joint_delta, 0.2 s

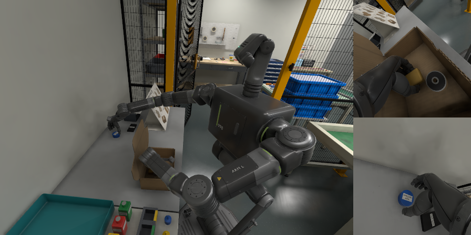R joints 45 60 -48 63 37 -60 63, 515 -615 850, 0 0 -100, 57 -82 0, 76, tips 15 1 124, 21 92 126, 4 92 125, -13 93 122, -28 94 107. L joints 65 -3 -94 70 95 -52 -51, 339 -186 820, 0 0 -100, 43 90 0, 42, tips 15 -17 125, 21 -74 126, 4 -74 126, -13 -73 122, -27 -91 109. Torso joints 342. Base. Camera 520 419 1523, -37 -78 -49, -91 40 5

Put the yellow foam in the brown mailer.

R486484498476488526508499t500500500i500500500m500500500r500500500l500500500 L505502502509499498508503t500500500i500499500m500497500r500499500l500499499 B500500500
